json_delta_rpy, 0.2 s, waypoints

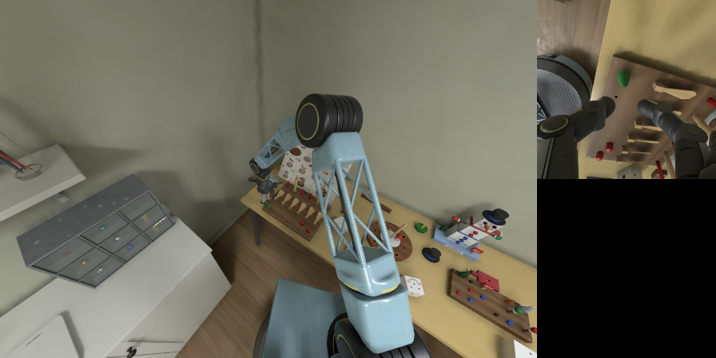R 623 377 917, 4 -15 -99, 99 -14 6, 29, tips 0 -27 176, 30 124 157, 0 25 178, -30 124 157. Base. Camera 17 224 1758, 66 17 -74, 25 -97 0

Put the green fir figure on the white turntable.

{"arm": {"position": {"x": 1.8, "y": 5.9, "z": -11.3}, "rotation": {"roll": 0.4, "pitch": -0.3, "yaw": 0.0}, "thumb": {"thumb_x": 0.0, "thumb_y": -0.6, "thumb_z": -0.1}, "index": {"index_x": 0.0, "index_y": -0.1, "index_z": 0.3}, "middle": {"middle_x": 0.0, "middle_y": 0.5, "middle_z": -0.1}, "ring": {"ring_x": 0.0, "ring_y": -0.1, "ring_z": 0.1}}}
